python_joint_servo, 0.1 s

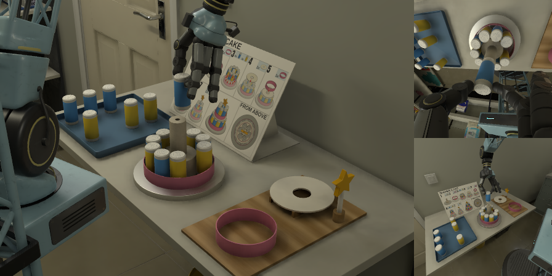R joints -17 23 -32 108 27 75 88, 585 0 293, -27 31 -91, -44 -88 -17, 35, tips 0 -30 176, 30 104 173, 0 28 178, -30 97 175. Torso joints 526. Base. Camera -499 -827 839, 72 51 -47, 57 -82 0
arm.servo_j([-0.302, 0.408, -0.552, 1.881, 0.464, 1.306, 1.540])
arm.gripper.move(0.035)
arm.move_thumb(0.000, -0.030, 0.176)
arm.move_index(0.030, 0.104, 0.173)
arm.move_middle(0.000, 0.028, 0.178)
arm.move_ring(-0.030, 0.097, 0.175)
torso.move(0.526)
base.move(0.000, 0.000, 0.000)

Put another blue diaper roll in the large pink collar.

arm.servo_j([-0.256, 0.412, -0.573, 1.950, 0.468, 1.249, 1.497])
arm.gripper.move(0.020)
arm.move_thumb(0.000, -0.024, 0.175)
arm.move_index(0.030, 0.109, 0.170)
arm.move_middle(0.000, 0.021, 0.176)
arm.move_ring(-0.030, 0.096, 0.175)
